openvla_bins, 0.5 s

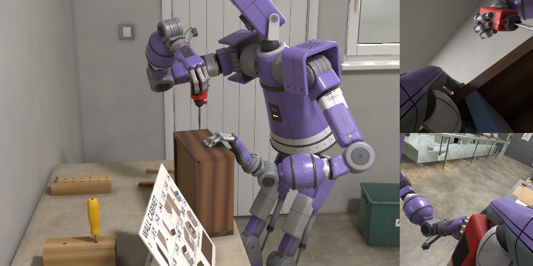R 7 -152 1802, 26 90 35, 41 22 -88, 33, tips -4 21 121, 22 64 124, 5 73 126, -15 67 122. L 24 44 1686, -96 8 -26, 1 97 26, 10, tips 17 -33 125, 30 -58 125, 4 -58 125, -13 -57 121. Base. Camera 791, -1 -96 -29

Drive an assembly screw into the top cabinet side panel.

128 109 123 119 98 117 52 127 128 128 128 128 128 128 128 128 128 128 128 128 128 128 128 128 128 0 129 128 128 128 129 127 128 128 128 129 129 128 128 128 128
